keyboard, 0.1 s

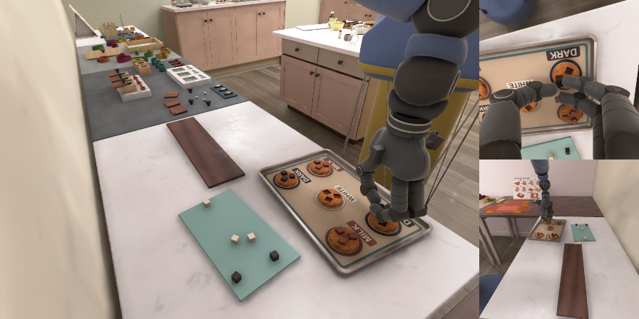R 263 400 380, 0 100 0, 21 0 -98, 3, tips 0 -14 159, 15 14 161, -15 9 159. Camera 1219, -3 58 82, 100 5 0

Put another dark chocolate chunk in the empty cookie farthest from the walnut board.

> f2 w1 e1 x3
